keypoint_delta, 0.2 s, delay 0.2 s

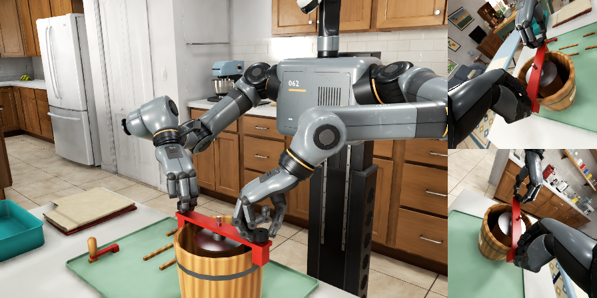R -99 340 795, 1 100 0, 38 0 -93, 23, tips 17 27 123, 25 66 124, 6 67 124, -13 41 59. L 61 338 645, 1 100 0, 100 -1 -4, 23, tips 18 -27 123, 25 -67 125, 6 -67 124, -13 -41 59. Camera 576, -1 26 97, 100 3 0

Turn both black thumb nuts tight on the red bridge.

R500500499520499506478499491t500497500i500503500m500501500r500500501 L502500497494500480498498525t500503500i500499500m500499500r500500502
